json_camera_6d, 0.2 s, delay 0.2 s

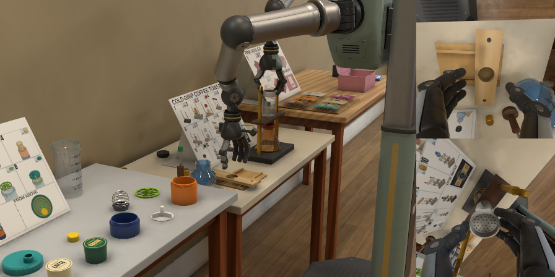R 246 -190 2257, 1 96 29, 99 -5 14, 51, tips 0 -37 145, 23 24 146, 0 32 147, -23 24 146. L 86 79 2000, 1 96 27, -59 23 -77, 73, tips 0 47 145, 23 -44 147, 0 -44 147, -23 -44 147. Base. Camera 732, -1 -96 -29
{"right": {"position": [0.246, -0.190, 2.257], "rotation": [-0.147, -0.280, 0.949, 0.989, -0.054, 0.137], "gripper": 0.051, "thumb": [0.000, -0.037, 0.145], "index": [0.023, 0.024, 0.146], "middle": [0.000, 0.032, 0.147], "ring": [-0.023, 0.024, 0.146]}, "left": {"position": [0.086, 0.079, 2.000], "rotation": [0.806, 0.148, -0.573, -0.591, 0.226, -0.774], "gripper": 0.073, "thumb": [0.000, 0.047, 0.145], "index": [0.023, -0.044, 0.147], "middle": [0.000, -0.044, 0.147], "ring": [-0.023, -0.044, 0.147]}, "base": [0.000, 0.000, 0.000]}

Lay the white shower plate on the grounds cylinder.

{"right": {"position": [0.247, -0.189, 2.256], "rotation": [-0.146, -0.282, 0.948, 0.989, -0.050, 0.137], "gripper": 0.036, "thumb": [0.000, -0.024, 0.142], "index": [0.023, 0.021, 0.145], "middle": [0.000, 0.018, 0.144], "ring": [-0.023, 0.019, 0.145]}, "left": {"position": [0.087, 0.095, 2.005], "rotation": [0.806, 0.155, -0.572, -0.592, 0.227, -0.773], "gripper": 0.073, "thumb": [0.000, 0.046, 0.145], "index": [0.023, -0.043, 0.147], "middle": [0.000, -0.044, 0.147], "ring": [-0.023, -0.044, 0.146]}, "base": [0.000, 0.000, 0.000]}
